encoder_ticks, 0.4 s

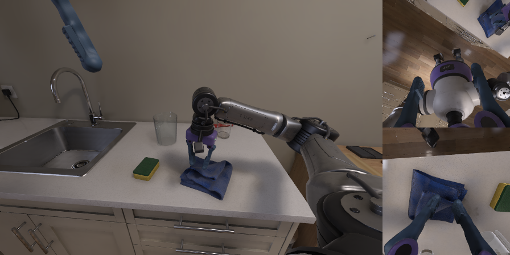R joints 72 69 -56 120 -88 105 -67, 404 -340 97, 5 2 -100, 90 44 5, 27. L joints 157 2 -105 72 -23 102 -112, 307 -32 416, 0 0 -100, 0 -100 0, 100. Torso joints 210. Camera 110 -59 421, 69 -58 -44, -64 -77 0
2866,2834,1411,3413,1042,3243,1282,27,3834,2071,849,2868,1784,3211,776,100,210

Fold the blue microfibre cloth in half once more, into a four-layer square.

2813,2939,1412,3455,1038,3173,1274,33,3834,2071,849,2869,1784,3211,775,100,210
